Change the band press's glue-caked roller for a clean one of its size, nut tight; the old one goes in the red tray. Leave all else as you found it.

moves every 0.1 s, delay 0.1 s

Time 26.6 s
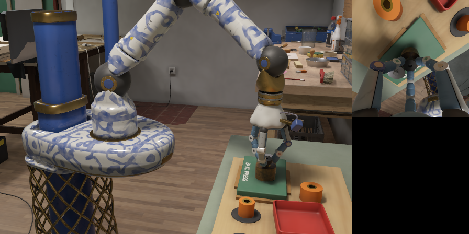C518 R556601481500600500403500478025t500479646i517511646m483510646e504497527

R500499500499442500500
R500499501500442500500
R500499501500442500500
R500499501500442500500
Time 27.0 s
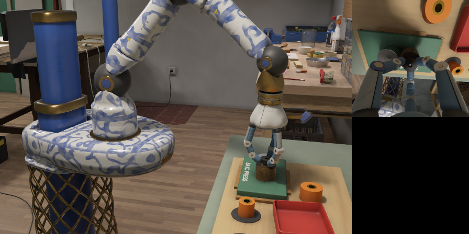C518 R556601480500600500455500411025t500479646i517511646m483510646e501495522

R500499501500442500500
R500499501500442500500
R500499501500442500500
R500499501499443501500
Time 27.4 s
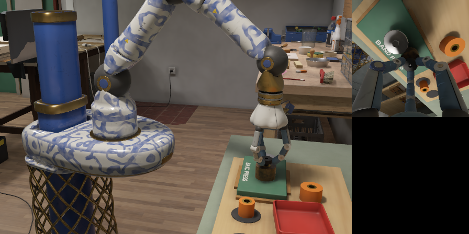C518 R556601480500600500539500408025t500480646i517511646m483511646e498494517

R500499501499442500500i486488491m515490492
R499499501500442500500
R499499501500441501500
R499499501500442501500
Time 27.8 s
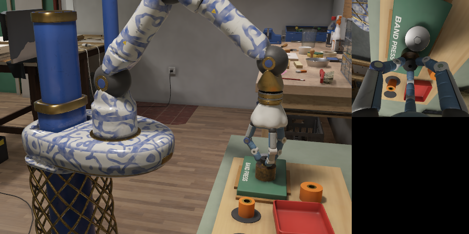C518 R556601480500600500596500472025t500479646i517511646m483510646e495494512

R499499501500443500500
R499499500500442500500
R499499500500442500500
R499499500500442500500
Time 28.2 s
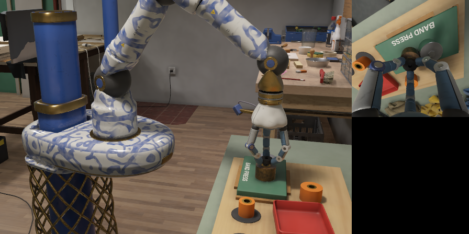C518 R556601481500600500583500555025t500479646i517511646m482510646e492495506

R499499500499442500500
R500499500499441500500
R500499500500442500500i487488492m516491492
R500499500500442500500
